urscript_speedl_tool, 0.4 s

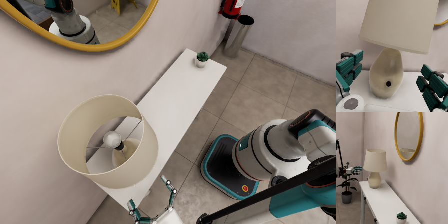R -64 589 0, -59 -10 80, 80 0 59, 120. Camera 1572, 2 89 45, 100 -2 0

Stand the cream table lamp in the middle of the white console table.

speedl(in_tool([-0.006, 0.007, 0.193, 0.00, 0.46, 0.02]), a=5)
rq_move(0)
